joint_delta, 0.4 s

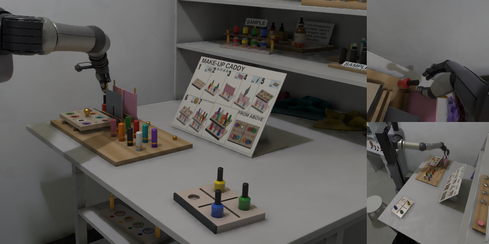R joints 83 6 76 48 -106 -40 14, 669 47 875, 12 -17 -98, 81 59 0, 26, tips 12 20 104, 20 59 106, 6 59 106, -8 34 55. Torso joints 795. Base. Camera -838 -1145 1327, 84 46 -30, 48 -88 2

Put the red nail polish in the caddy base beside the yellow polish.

R497500498498498504501499t500500500r500500500 B500500500
